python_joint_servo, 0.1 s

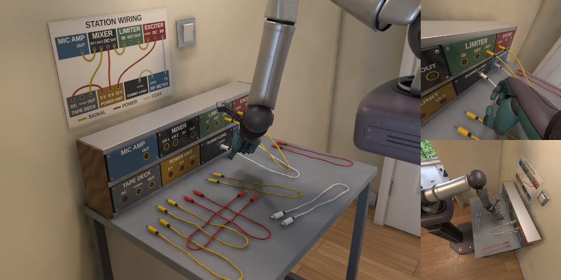R joints 7 72 12 102 46 -47 22, 573 -41 71, 42 16 -89, 36 -93 0, 6, tips 18 31 106, 18 62 108, 6 43 74, -10 40 66, -22 39 59. Torso joints 849. Base. Camera -76 785 594, 61 -68 -41, -76 -65 -3
arm.servo_j([0.127, 1.260, 0.214, 1.783, 0.811, -0.829, 0.387])
arm.gripper.move(0.006)
arm.move_thumb(0.018, 0.031, 0.106)
arm.move_index(0.018, 0.062, 0.108)
arm.move_middle(0.006, 0.043, 0.074)
arm.move_ring(-0.010, 0.040, 0.066)
arm.move_little(-0.022, 0.039, 0.059)
torso.move(0.849)
base.move(0.000, 0.000, 0.000)

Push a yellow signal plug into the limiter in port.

arm.servo_j([0.094, 1.378, 0.221, 1.729, 0.734, -0.883, 0.449])
arm.move_thumb(0.018, 0.031, 0.107)
arm.move_middle(0.006, 0.044, 0.075)
arm.move_ring(-0.010, 0.040, 0.065)
